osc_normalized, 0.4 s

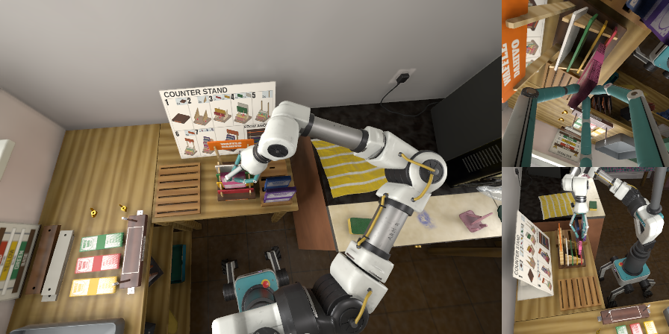R 525 -10 223, 9 44 -89, -99 17 -1, 15, tips 0 -16 199, 10 8 199, -10 7 199. Camera 286 -20 891, 36 -8 -93, -23 -97 0

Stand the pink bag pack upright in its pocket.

[0.042, -0.007, -0.103, 0.000, 0.000, 0.000, 1.00, 0.000, 0.000, 0.000, 0.000, 0.000, 0.000, 0.000, 0.000, 0.000]
